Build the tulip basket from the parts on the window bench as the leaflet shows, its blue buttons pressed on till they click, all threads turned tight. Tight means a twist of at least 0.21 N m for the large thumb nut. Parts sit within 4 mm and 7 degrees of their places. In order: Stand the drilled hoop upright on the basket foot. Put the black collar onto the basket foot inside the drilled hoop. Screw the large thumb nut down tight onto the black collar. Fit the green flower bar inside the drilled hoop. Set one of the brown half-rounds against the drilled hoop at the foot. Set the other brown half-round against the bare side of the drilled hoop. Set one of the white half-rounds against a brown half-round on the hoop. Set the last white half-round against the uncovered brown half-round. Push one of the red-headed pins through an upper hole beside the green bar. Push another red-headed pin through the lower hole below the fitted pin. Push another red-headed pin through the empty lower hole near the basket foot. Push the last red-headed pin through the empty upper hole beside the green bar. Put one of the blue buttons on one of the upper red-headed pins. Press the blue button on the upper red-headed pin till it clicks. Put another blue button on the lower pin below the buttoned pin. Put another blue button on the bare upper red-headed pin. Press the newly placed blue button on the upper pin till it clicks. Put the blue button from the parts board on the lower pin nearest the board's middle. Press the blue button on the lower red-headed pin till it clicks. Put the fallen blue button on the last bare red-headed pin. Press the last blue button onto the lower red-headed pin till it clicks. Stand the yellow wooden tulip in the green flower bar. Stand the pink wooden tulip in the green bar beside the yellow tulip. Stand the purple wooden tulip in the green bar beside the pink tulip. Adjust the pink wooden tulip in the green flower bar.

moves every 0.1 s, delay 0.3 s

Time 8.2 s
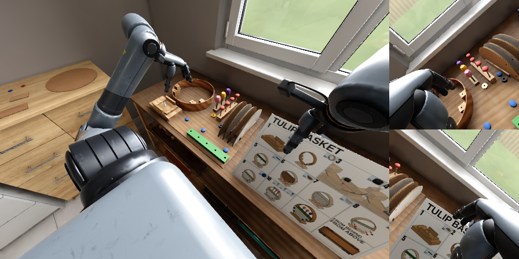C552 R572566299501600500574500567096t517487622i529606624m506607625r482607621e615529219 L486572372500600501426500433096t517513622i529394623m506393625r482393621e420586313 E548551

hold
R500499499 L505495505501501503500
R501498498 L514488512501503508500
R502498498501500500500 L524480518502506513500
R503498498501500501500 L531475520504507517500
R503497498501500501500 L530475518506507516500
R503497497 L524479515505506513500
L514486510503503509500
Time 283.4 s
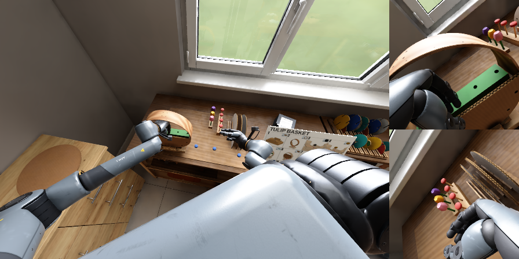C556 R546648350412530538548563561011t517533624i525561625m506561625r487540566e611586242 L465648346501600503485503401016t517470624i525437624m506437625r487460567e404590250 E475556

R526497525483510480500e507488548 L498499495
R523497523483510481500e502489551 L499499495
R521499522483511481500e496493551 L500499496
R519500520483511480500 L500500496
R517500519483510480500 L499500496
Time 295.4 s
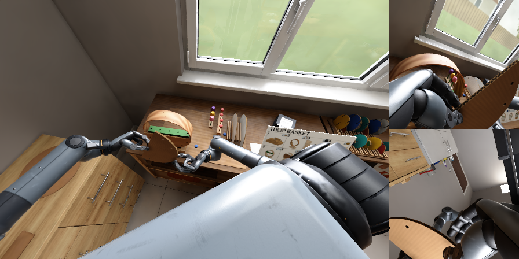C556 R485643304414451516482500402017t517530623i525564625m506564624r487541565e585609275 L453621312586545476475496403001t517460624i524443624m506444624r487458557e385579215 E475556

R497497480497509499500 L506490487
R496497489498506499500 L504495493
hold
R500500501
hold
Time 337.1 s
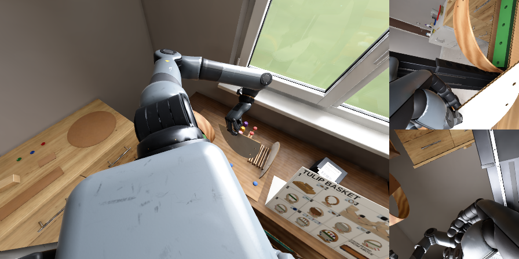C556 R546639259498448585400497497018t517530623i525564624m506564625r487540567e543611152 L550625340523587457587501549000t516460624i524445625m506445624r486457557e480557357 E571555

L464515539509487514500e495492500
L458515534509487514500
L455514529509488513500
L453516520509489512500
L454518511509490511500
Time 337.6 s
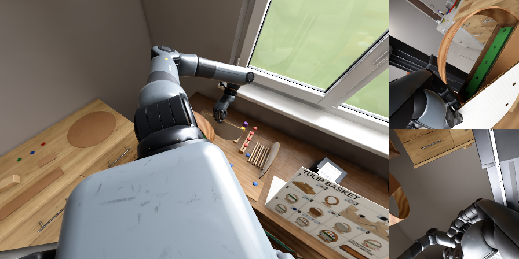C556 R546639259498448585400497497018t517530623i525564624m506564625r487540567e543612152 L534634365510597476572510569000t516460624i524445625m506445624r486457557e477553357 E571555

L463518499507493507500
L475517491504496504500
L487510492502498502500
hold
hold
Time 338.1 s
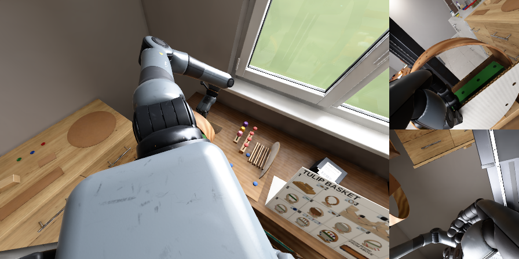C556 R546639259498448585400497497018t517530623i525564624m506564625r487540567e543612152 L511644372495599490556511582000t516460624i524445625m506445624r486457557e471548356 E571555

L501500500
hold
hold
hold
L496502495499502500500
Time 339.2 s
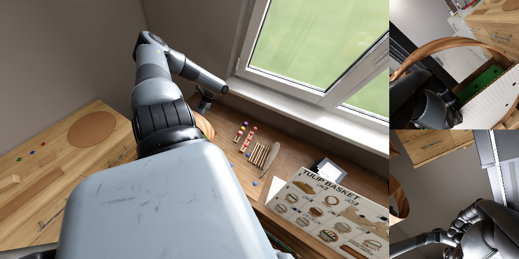C556 R546639259498448585400497497018t517530623i525564624m506564625r487540567e543612152 L506648367495599491558510581000t516460624i524445625m506445624r486457557e469545355 E571555

L498501501499500501500
L499501500
L501500499
L501500500
L500500501
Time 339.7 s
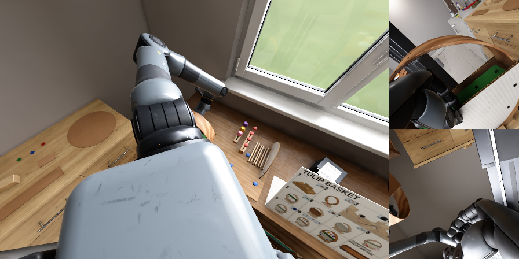C556 R546639259498448585400497497018t517530623i525564624m506564625r487540567e543612152 L506649367494599489558513581000t516460624i524445625m506445624r486457557e469548355 E571555

hold
L500501499
L499501499501500499500
L498502500
L499504499503500498500
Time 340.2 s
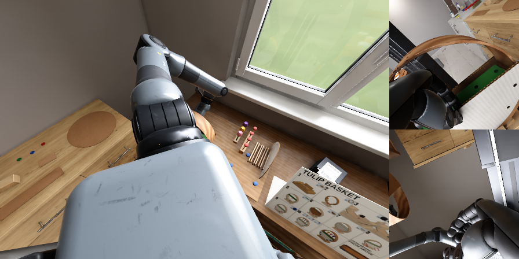C556 R546639259498448585400497497018t517530623i525564624m506564625r487540567e543612152 L506649367494599489558512581000t516460624i524445625m506445624r486457557e469548355 E571555

L500507497504500498500
hold
L500502499501500499500
hold
hold
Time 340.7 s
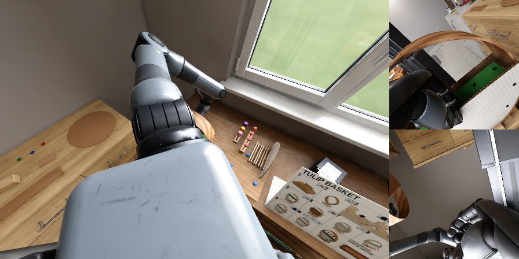C556 R546639259498448585400497497018t517530623i525564624m506564625r487540567e543612152 L506651366496600494558507581000t516460624i524445625m506445624r486457557e469546355 E571555

hold
Lt501493498i500504499m500504498
Lt500501500i500501500m500501500
Li500499500m500499500
Lt500501500i500498500m500498500
Lt500501500i500497500m500497500
Lt500502500i500497500m500497500
Lt500507500i501494500m500494500r500501504
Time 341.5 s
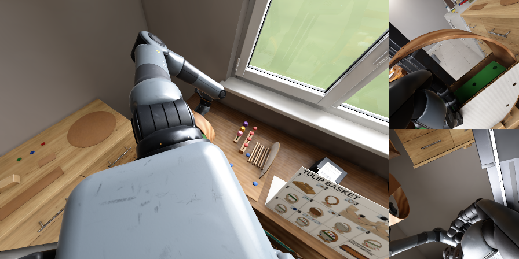C556 R546639259498448585400497497018t517530623i525564624m506564625r487540567e543612152 L506651366497600494558507581003t516462624i524443625m506443625r486457557e469546355 E571555

Li500496500m500496500r500501505
Lm500497500r500501505
Lr500501505
Lt501501500r500501505
hold
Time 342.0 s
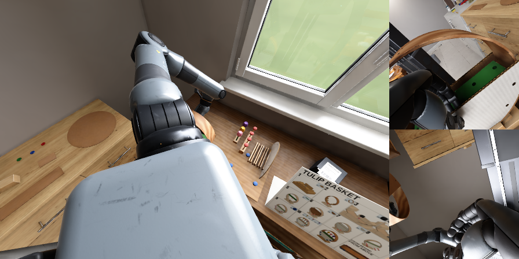C556 R546639259498448585400497497018t517530623i525564624m506564625r487540567e543612152 L506651366497600494558507581015t516469624i525437625m506437625r487458561e469546355 E571555

hold
hold
L500493500r500500501
L500487501
L500487505500499500500
L501492508500498501500
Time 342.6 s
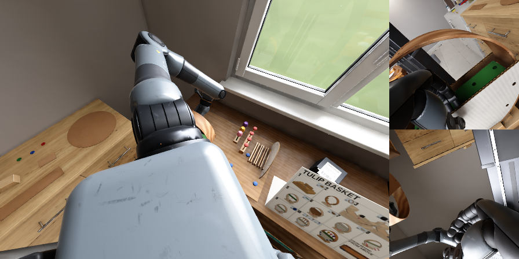C556 R546639259498448585400497497018t517530623i525564624m506564625r487540567e543612152 L506651366497600494558507581016t517470624i525437625m506437625r487459566e469545355 E571555

L502499509500498501500
L502504508500498501500
L501506504
L500507501
L499509500
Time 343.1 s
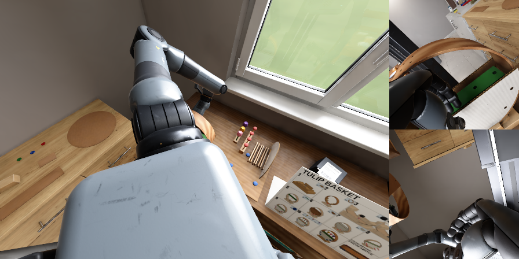C556 R546639259498448585400497497018t517530623i525564624m506564625r487540567e543612152 L506647369496600494556507583016t517470624i525437625m506437625r487459567e469545355 E571555

L499511500i500499500
L500512501m500499501
L500509502
hold
L501504498
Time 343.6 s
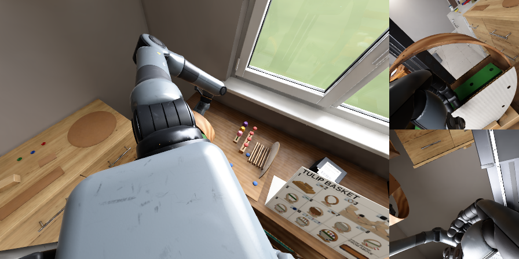C556 R546639259498448585400497497018t517530623i525564624m506564625r487540567e543612152 L506651370496600494555507583016t517470624i525437625m506437624r487459567e469549356 E571555

Lm500498501
hold
Lm500497501
L501504500
Lm500497502
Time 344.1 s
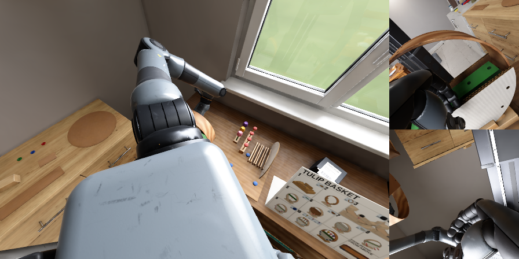C556 R546639259498448585400497497018t517530623i525564624m506564625r487540567e543612152 L506652370495600494555508583015t517470624i525437625m506439624r487459567e469550356 E571555

Lm500497502
hold
L502502499500500498500m500496502
L502500499
L502500499500500498500i500501500
hold
Lm500497501
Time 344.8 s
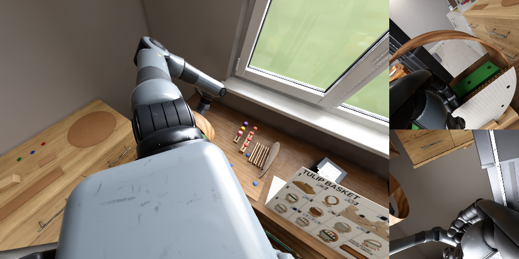C556 R546639259498448585400497497018t517530623i525564624m506564625r487540567e543612152 L506652370496600494556507583017t517470624i525436625m506437625r487459567e469549355 E571555

Li500502499
Lm500497500
L500501500i500503499
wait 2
L500493504498499501500m500499501
L499487510497499502500m500500501
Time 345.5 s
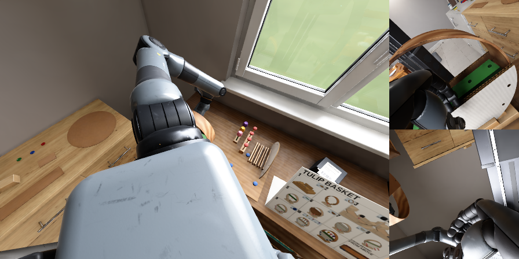C556 R546639259498448585400497497018t517530623i525564624m506564625r487540567e543612152 L507652370497600494556506583017t517470624i525436625m506435625r487459567e469548355 E571555

L493490522495500504500i500500501m500502500
L483496530493501507500m500503499
L469502525491501508500i500499500
L461506517491501508500
L463507512491500507500
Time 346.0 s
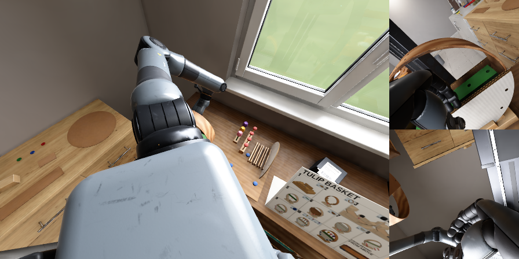C556 R546639259498448585400497497018t517530623i525564624m506564625r487540567e543612152 L504648377493599488555514583017t517470624i525438625m506435625r487459567e471553356 E571555

L472506509492500505500
L484504504495500503500
L495501501499500501500
L499500500
hold
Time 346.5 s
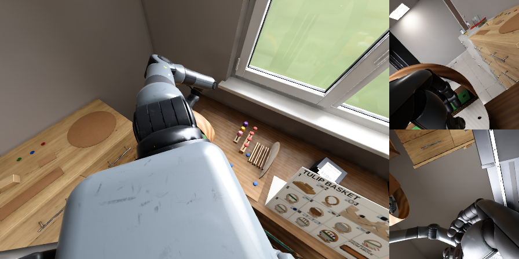C556 R546639259498448585400497497018t517530623i525564624m506564625r487540567e543612152 L487650384482594472552534578016t517470624i525437624m506437625r487459567e474564355 E571555

hold
hold
L500503500i500499501
L499506501
L499507501i500499500
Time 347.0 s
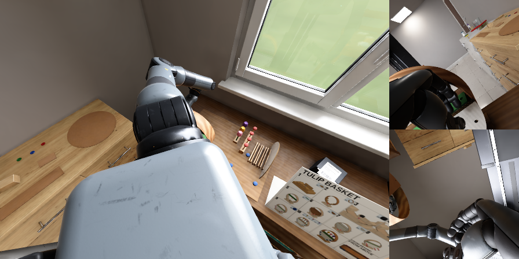C556 R546639259498448585400497497018t517530623i525564624m506564625r487540567e543612152 L487651384481594472552534578016t517470624i525438624m506437625r487459567e474563355 E571555

L500505500
hold
L501501500i500501500
Li500501500
hold
